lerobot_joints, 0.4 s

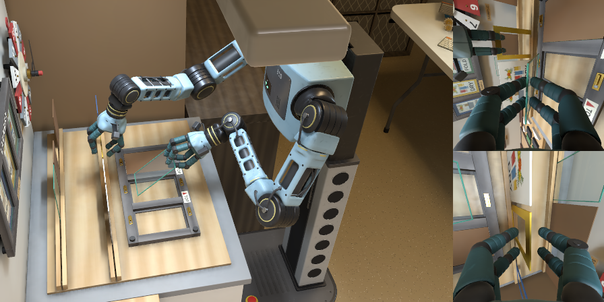R joints 50 -1 -32 70 14 -95 31, 628 -64 155, 37 0 -93, 93 0 37, 29, tips 19 -23 131, 19 23 131, -19 23 131, -19 -23 131. L joints 24 19 -74 123 -32 -93 71, 432 9 143, 88 0 -47, -47 0 -88, 0, tips 19 9 129, 19 -6 129, -19 -7 129, -19 8 129. Torso joints 709. Base. Camera 628 1214 1233, -22 -72 -65, -97 24 6
{"right_j1.pos": 50.5, "right_j2.pos": -1.4, "right_j3.pos": -32.2, "right_j4.pos": 70.0, "right_j5.pos": 13.6, "right_j6.pos": -95.1, "right_j7.pos": 30.7, "right_grip.pos": 26, "right_thumb_x.pos": 18.6, "right_thumb_y.pos": -22.6, "right_thumb_z.pos": 130.7, "right_index_x.pos": 18.6, "right_index_y.pos": 22.8, "right_index_z.pos": 130.7, "right_middle_x.pos": -18.6, "right_middle_y.pos": 22.9, "right_middle_z.pos": 130.9, "right_ring_x.pos": -18.6, "right_ring_y.pos": -22.6, "right_ring_z.pos": 131.1, "left_j1.pos": 23.5, "left_j2.pos": 19.3, "left_j3.pos": -73.8, "left_j4.pos": 122.6, "left_j5.pos": -31.9, "left_j6.pos": -92.5, "left_j7.pos": 70.7, "left_grip.pos": 0, "left_thumb_x.pos": 18.6, "left_thumb_y.pos": 9.1, "left_thumb_z.pos": 128.7, "left_index_x.pos": 18.6, "left_index_y.pos": -6.2, "left_index_z.pos": 128.8, "left_middle_x.pos": -18.6, "left_middle_y.pos": -7.1, "left_middle_z.pos": 129.1, "left_ring_x.pos": -18.6, "left_ring_y.pos": 7.7, "left_ring_z.pos": 129.5, "t1.pos": 708.7, "forward.pos": 0.0, "left.pos": 0.0, "turn_left.pos": 0.0}

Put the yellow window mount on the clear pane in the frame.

{"right_j1.pos": 50.3, "right_j2.pos": -1.3, "right_j3.pos": -32.3, "right_j4.pos": 70.2, "right_j5.pos": 13.5, "right_j6.pos": -95.0, "right_j7.pos": 30.7, "right_grip.pos": 19, "right_thumb_x.pos": 18.6, "right_thumb_y.pos": -18.6, "right_thumb_z.pos": 130.7, "right_index_x.pos": 18.6, "right_index_y.pos": 18.8, "right_index_z.pos": 130.7, "right_middle_x.pos": -18.6, "right_middle_y.pos": 18.9, "right_middle_z.pos": 130.9, "right_ring_x.pos": -18.6, "right_ring_y.pos": -17.6, "right_ring_z.pos": 131.1, "left_j1.pos": 22.6, "left_j2.pos": 19.2, "left_j3.pos": -74.5, "left_j4.pos": 120.0, "left_j5.pos": -33.3, "left_j6.pos": -90.8, "left_j7.pos": 73.0, "left_grip.pos": 0, "left_thumb_x.pos": 18.6, "left_thumb_y.pos": 6.1, "left_thumb_z.pos": 127.7, "left_index_x.pos": 18.6, "left_index_y.pos": -1.4, "left_index_z.pos": 126.5, "left_middle_x.pos": -18.6, "left_middle_y.pos": -0.8, "left_middle_z.pos": 126.4, "left_ring_x.pos": -18.6, "left_ring_y.pos": 0.1, "left_ring_z.pos": 125.4, "t1.pos": 708.6, "forward.pos": 0.0, "left.pos": 0.0, "turn_left.pos": 0.0}
